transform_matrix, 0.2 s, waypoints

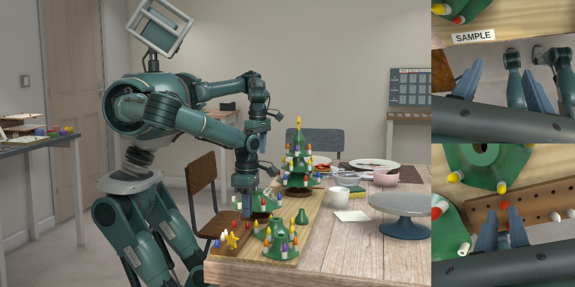R 422 -217 80, 0 1 -100, 0 -100 -1, 16. L 356 173 185, 0 0 -100, -33 -94 0, 55. Base. Camera 786 -1558 535, -32 93 -18, 95 32 -2
right matrix: 1.000 -0.001 0.004 0.422 -0.001 -1.000 0.007 -0.217 0.004 -0.007 -1.000 0.080; gripper: 0.016
left matrix: 0.944 -0.331 -0.005 0.356 -0.331 -0.944 -0.001 0.173 -0.004 0.003 -1.000 0.185; gripper: 0.055
base: 0.000 0.000 0.000

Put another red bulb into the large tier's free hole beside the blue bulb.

right matrix: 1.000 0.004 0.002 0.421 0.004 -1.000 -0.001 -0.218 0.002 0.001 -1.000 0.071
